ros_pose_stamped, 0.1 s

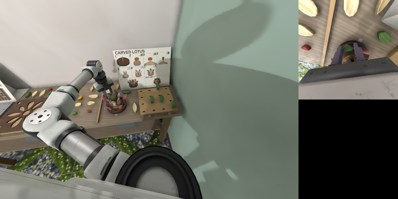R 691 381 861, -4 -8 -100, 80 -59 2, 33. Base. Camera 247 13 1389, 64 10 -76, 16 -99 0
pose: {position: {x: 0.6910, y: 0.3812, z: 0.8613}, orientation: {x: 0.892, y: 0.449, z: -0.034, w: 0.026}}
gripper: {position: 0.0333}
base: {forward: 0.0000, left: 0.0000, turn_left: 0.000}

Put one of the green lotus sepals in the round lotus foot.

pose: {position: {x: 0.6910, y: 0.3812, z: 0.8614}, orientation: {x: 0.892, y: 0.449, z: -0.034, w: 0.026}}
gripper: {position: 0.0483}
base: {forward: 0.0001, left: 0.0003, turn_left: 0.000}
